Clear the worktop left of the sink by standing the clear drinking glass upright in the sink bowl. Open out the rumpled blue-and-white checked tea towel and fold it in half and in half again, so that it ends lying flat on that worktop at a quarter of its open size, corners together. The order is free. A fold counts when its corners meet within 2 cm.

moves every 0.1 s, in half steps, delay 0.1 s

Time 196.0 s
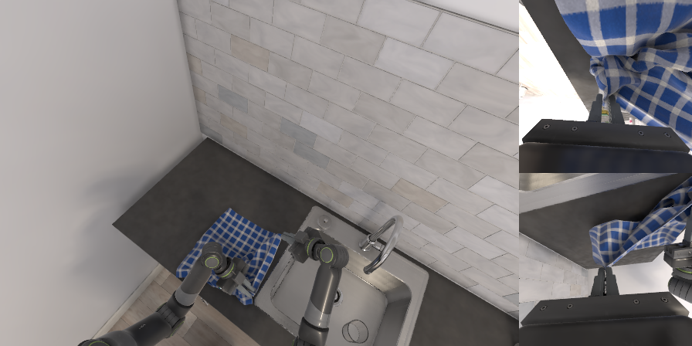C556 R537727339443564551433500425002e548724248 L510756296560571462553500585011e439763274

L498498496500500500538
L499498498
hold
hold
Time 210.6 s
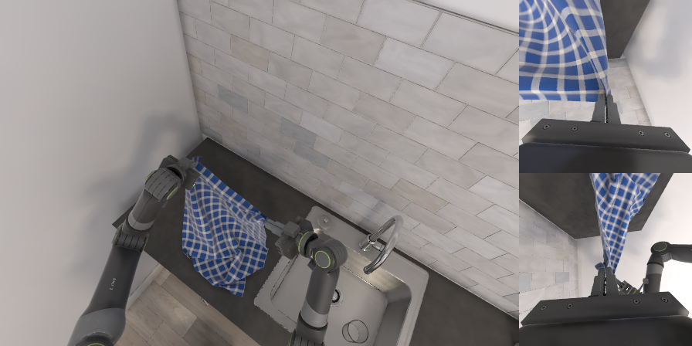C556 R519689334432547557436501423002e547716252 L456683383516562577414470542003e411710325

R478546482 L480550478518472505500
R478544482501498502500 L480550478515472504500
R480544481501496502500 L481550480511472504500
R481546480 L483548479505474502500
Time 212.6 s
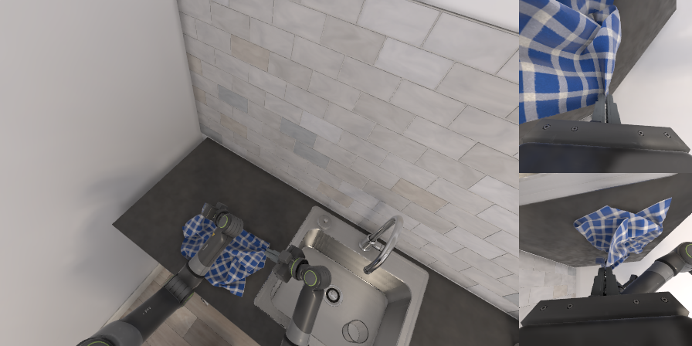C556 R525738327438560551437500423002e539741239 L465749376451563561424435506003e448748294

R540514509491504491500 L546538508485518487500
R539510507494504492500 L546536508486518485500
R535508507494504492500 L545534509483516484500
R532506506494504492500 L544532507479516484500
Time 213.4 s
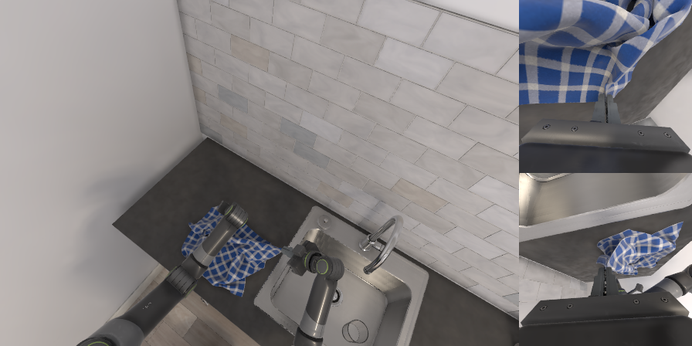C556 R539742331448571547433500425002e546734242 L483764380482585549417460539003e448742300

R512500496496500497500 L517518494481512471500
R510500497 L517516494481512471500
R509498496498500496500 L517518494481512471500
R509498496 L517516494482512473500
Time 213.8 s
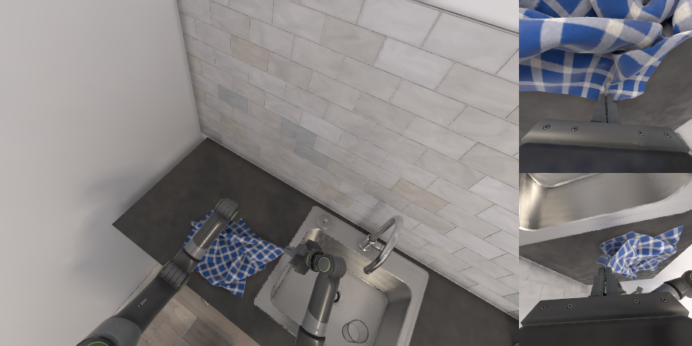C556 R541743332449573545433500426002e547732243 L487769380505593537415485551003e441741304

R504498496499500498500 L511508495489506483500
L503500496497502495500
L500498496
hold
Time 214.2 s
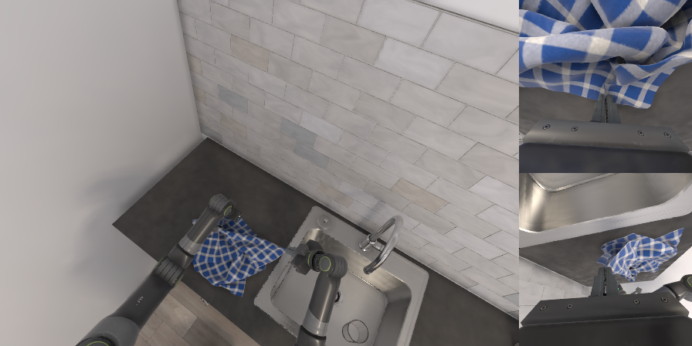C556 R543743331451575545433501426002e547731243 L489771379519594528417500556003e437740306

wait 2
L501498497
R501498497
L501500497
R501498497
L501498497
hold
R499498498 L500492500507500501500
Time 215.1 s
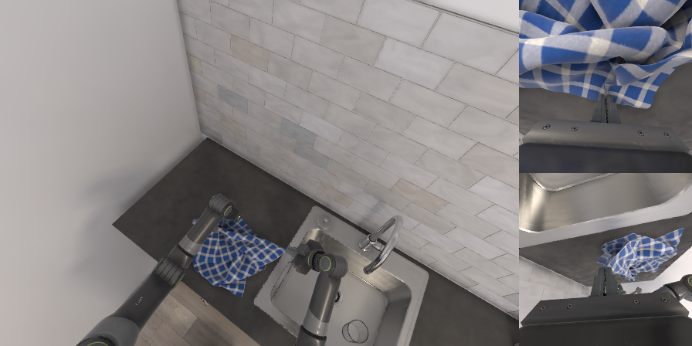C556 R543743332451574545433501426002e548731243 L489771379519594528417500556003e437740306

R498496501 L500478504521498505500
R499494503 L501468506530496507500
R499494503 L502466508535494507500
R499494503 L503466510533496508500
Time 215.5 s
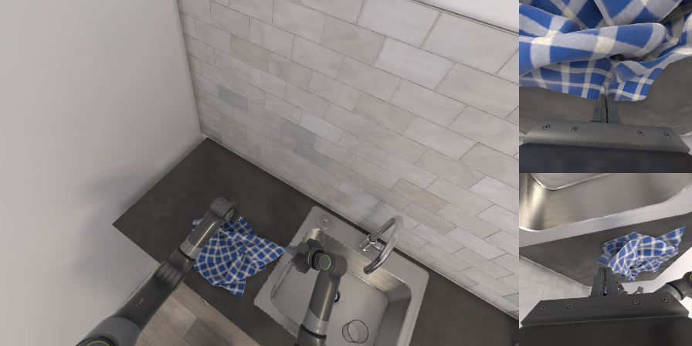C556 R543742333451575545433501426002e548730244 L490768381515590541416490554003e438743303

R500494504 L502470513529496508500
R499496507500502500500 L504480518521498505500
R499498507500506500500 L507494523
R502500504 L507506514497500499500
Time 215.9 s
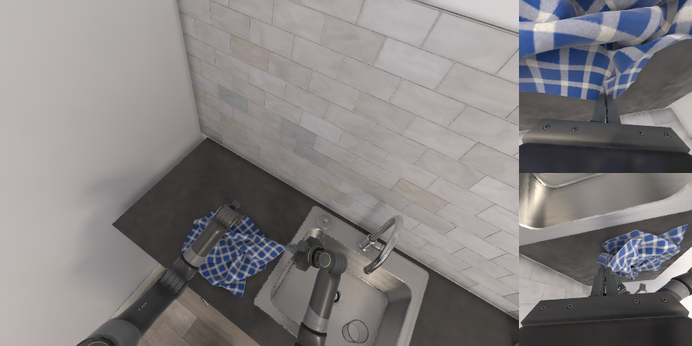C556 R542742335451575545432500426002e547729245 L491762385509580560416474548003e442745300

R503500496 L502512495488500495500
R502500490 L497516481483502493500
R500500487500498500500 L495520476479504495500
R500502487 L496520473479504495500
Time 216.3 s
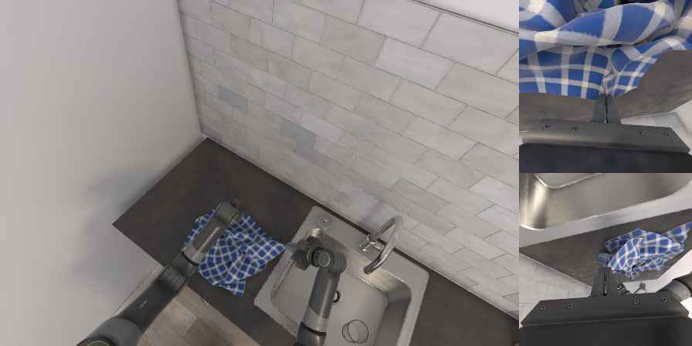C556 R543742335452575546431500427002e547729245 L491765385512584553415480550003e440744302

R500502487500498500500 L496518473479504493500
R498500487 L495516476479504493500
R498500487500496500500 L493516477479504493500
R499500489 L495512480481502494500
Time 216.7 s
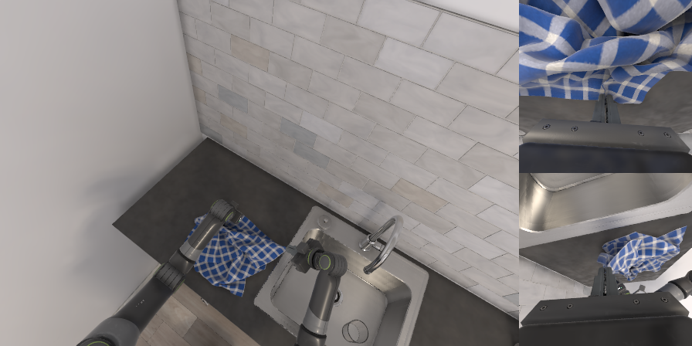C556 R543743333451575545432500427002e547731243 L490769380518590539416493555003e437743303

hold
hold
hold
L500502496
L500504496500500500510
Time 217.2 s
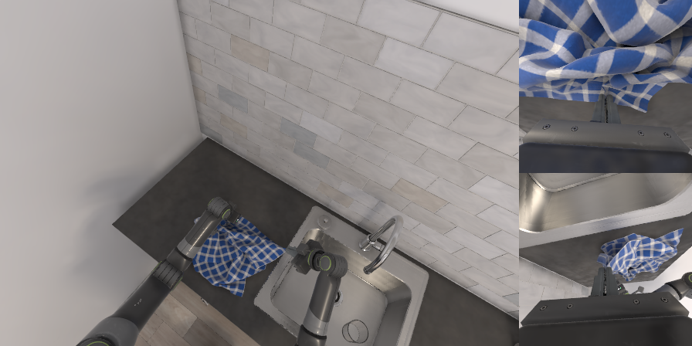C556 R543743332451575544433500426002e548731243 L489771378521593531417500556003e436742304

hold
hold
hold
L501502497500500500512
L497502499
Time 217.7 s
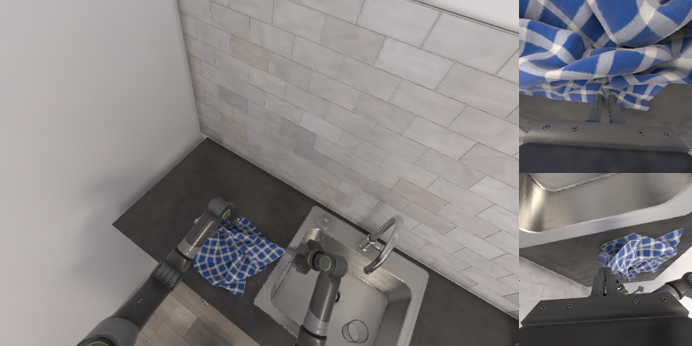C556 R543743332451575545433500426002e548731243 L489771378521593531417500556019e436743304

L494502501500500500513
L488502504
L487502504500500500512
L485502505
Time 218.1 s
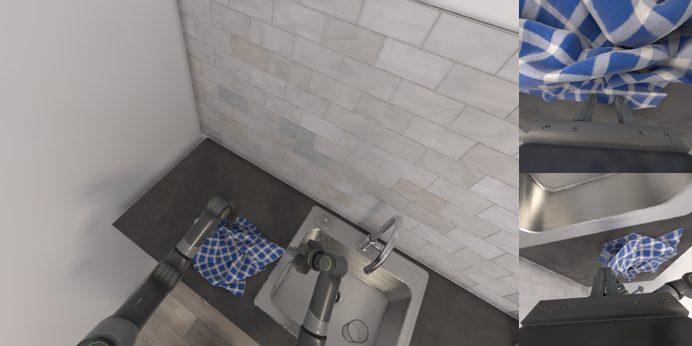C556 R543743332451575545433500426002e548731243 L488771378521593531417500556037e435742305

L482502504
L482502504
L485502505
L488502504
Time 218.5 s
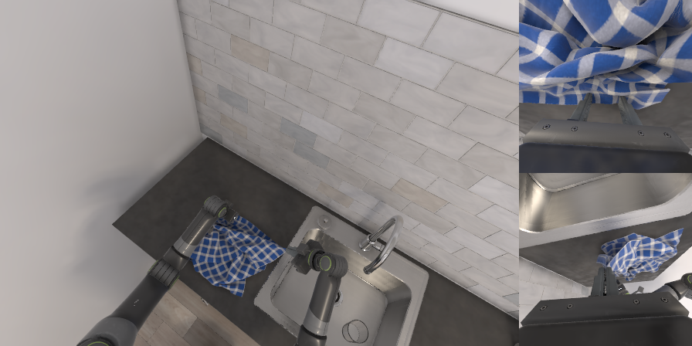C556 R543743332451575545433500426002e548731243 L485771380521593531417500556049e432742306

L492498502
L494478501
L490456503501500502503
L480446514
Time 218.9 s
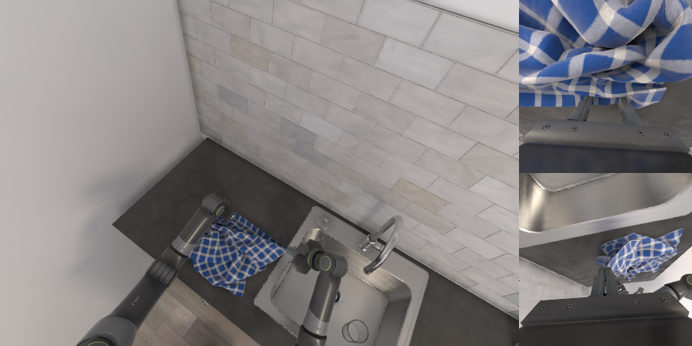C556 R543743332451575544433500425002e548731243 L483770381521593531417500556049e431741306

L468452525496500502504
L460456531
L460462531496500502500
L476478519
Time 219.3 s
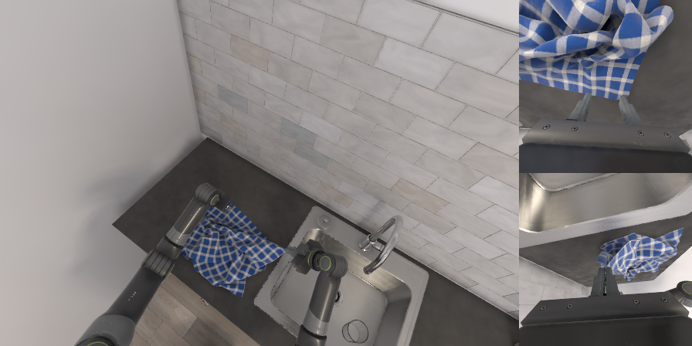C556 R543743332451575544433500426002e548731243 L476759387520594529417500556053e427732314

L493490504
hold
hold
hold
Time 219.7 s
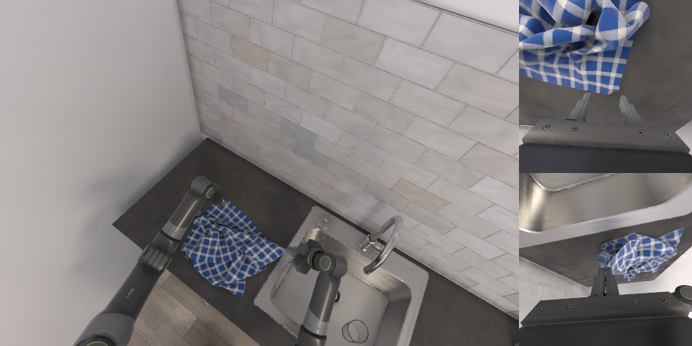C556 R543743332451575544433500426002e548731243 L474757389519594528417500556053e426731315

hold
L518526509
L532552520
L532556520
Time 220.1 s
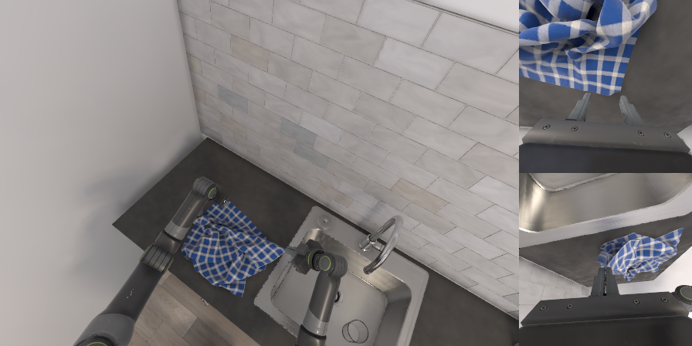C556 R543743332451575545433500426002e548731243 L476761391519594528417500556053e428731315

L525548514
L513540505
L504528498
L498514496
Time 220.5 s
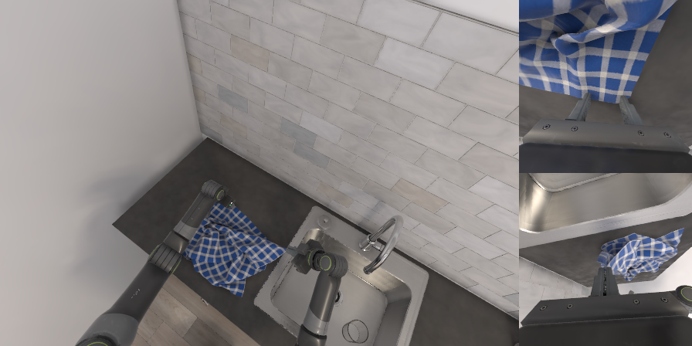C556 R543743332451575544433500426002e548731243 L481771394519594528417500556053e434730314

hold
L497510495498500501490
L497510495498500501490
L497510495498500501490
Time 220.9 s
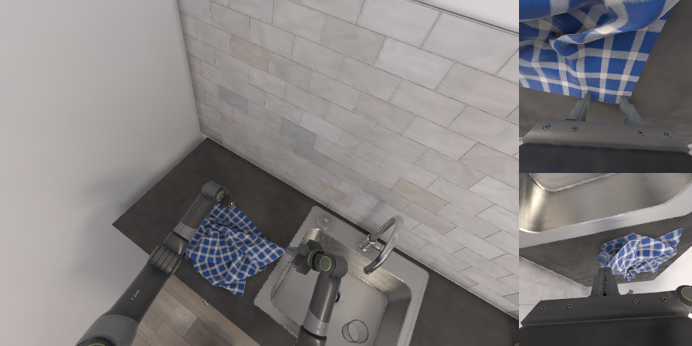C556 R543743331451575545433500426002e548731243 L481771394519594529417499556053e435730314

L497510495497500499490
L497510495497500499490
L497510495498500501490
L499510494498500501490
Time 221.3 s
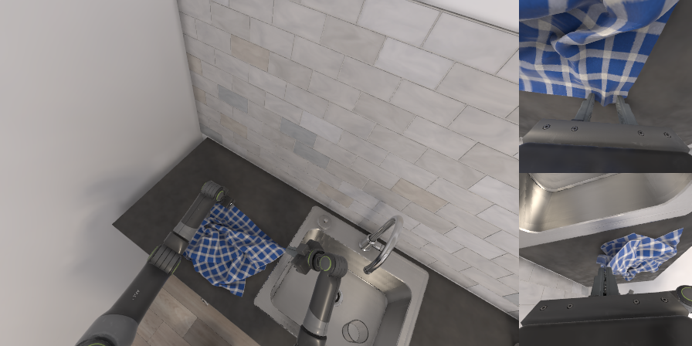C556 R543743331451575545433500425002e548731243 L481771394519594529417499556034e435730314

L499510494497498499490
L499510494497498499490
L499510494498500501490
L499510494498500501490
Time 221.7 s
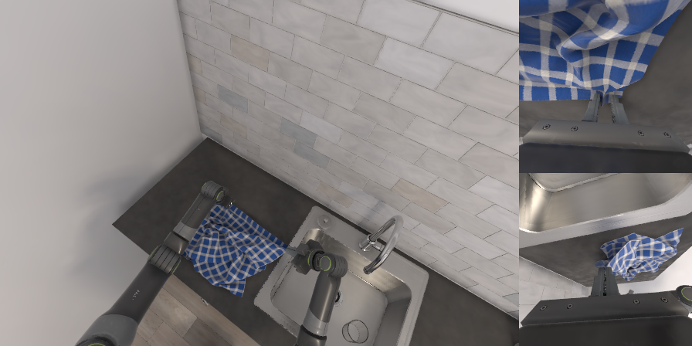C556 R543743332451575545433500426002e548731243 L480771394519594530417499556015e435730314

L499510494497500499493
L501510493497500499494
hold
hold
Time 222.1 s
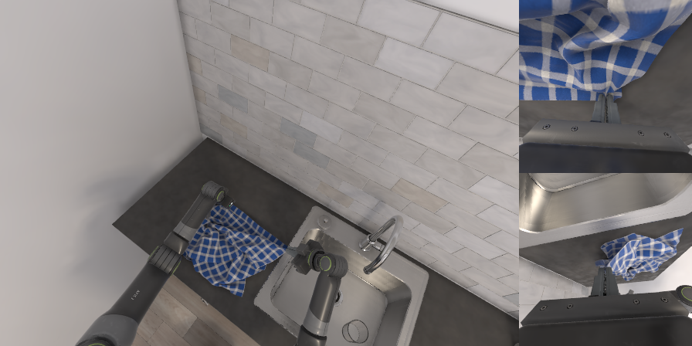C556 R543743331451575545433500426002e548731243 L481771394519594529417499556003e435730314

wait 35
L497500495
L497482495
L498462496
L501450497
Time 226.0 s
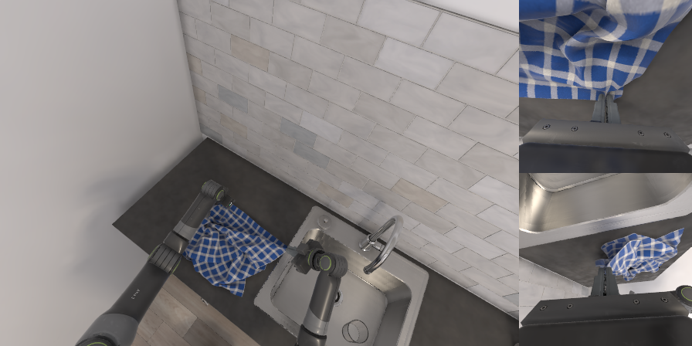C556 R543743332451575544433500426002e548731243 L481768394519594528417500556003e434730315

L500458496
L499480494
hold
hold
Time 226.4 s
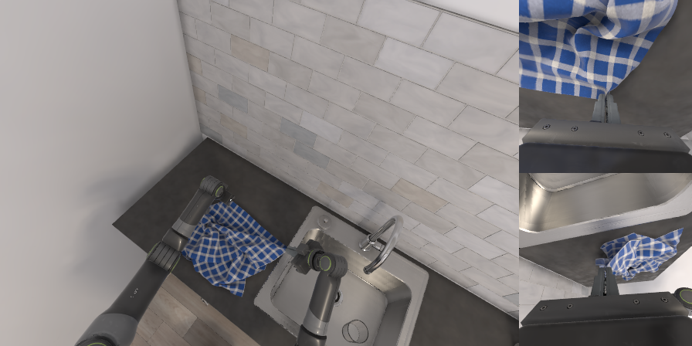C556 R543743332451575545433500425002e548731243 L481763394519594529417500556003e434728316

hold
hold
hold
R500474500507500501500 L495456494504500498500
R501452506513498503500 L490414494509500496500
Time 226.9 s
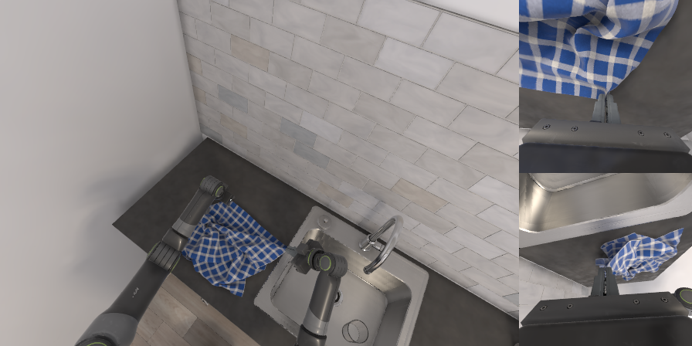C556 R543743332451575544433500425002e548731243 L481763394519594529417500556003e434728316

R501442506513498503500 L487398495510500493500
R501442506512500501500 L488402493510500493500
R502442508513500500500 L488402495510500493500
R504444507514498502500 L488402495508500494500
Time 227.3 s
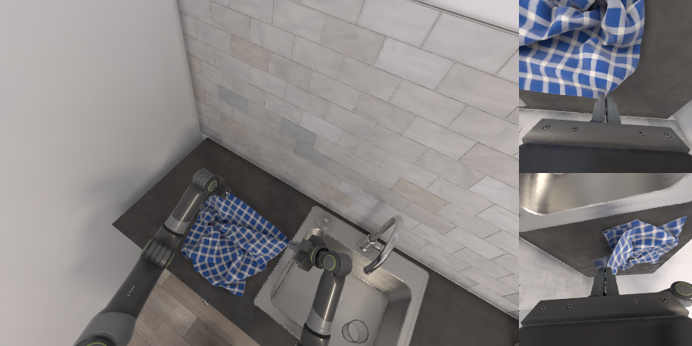C556 R543731334449570551434506425002e550728244 L478743393523591535417500556003e429725318

R504442509514498502500 L490400494508500494500
R502442508513498503500 L490402494510500493500
R502440508513498503500 L491402495510500493500
R504438507514498502500 L492402497510500493500
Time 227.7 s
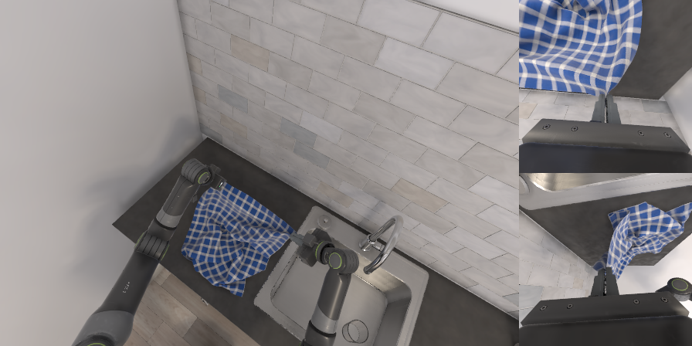C556 R543719337448564557435512425002e553723246 L476721393528587541417500556003e425718322

R504434507515500499500 L493402499511500495500
R504432509515502499500 L496402500512500492500
R505426511520504499500 L496402502513500491500
R505420511524508495500 L499402503515500490500
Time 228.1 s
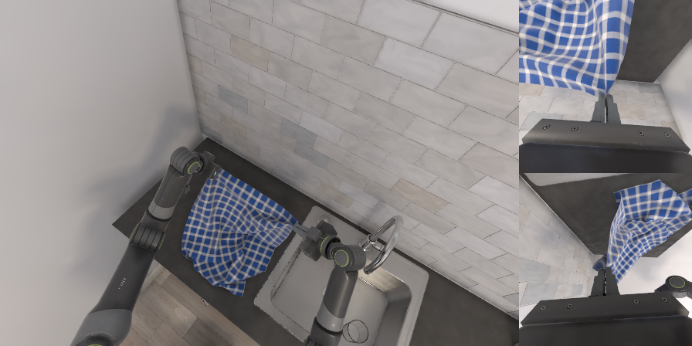C556 R544705339447557563435520427002e555716248 L474700393532581548417500556003e424707326

R505414511526510494500 L502402504517500489500
R507414510524510495500 L502402504517500489500
R507412510524508495500 L501402506515500490500
R508410512527508496500 L504402509517500489500
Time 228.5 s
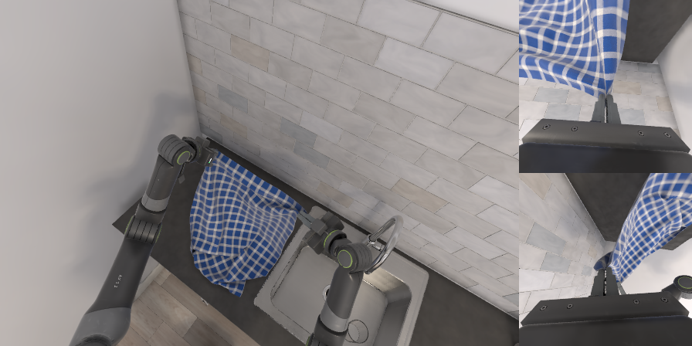C556 R545686343454546576431535437002e557711249 L474679395538572558417500556003e424696328

R508410512527510496500 L506402508516500488500
R508410512526510494500 L504402507516500488500
R508410512526510494500 L504402507517500489500
R507410510524510495500 L504404507517500489500
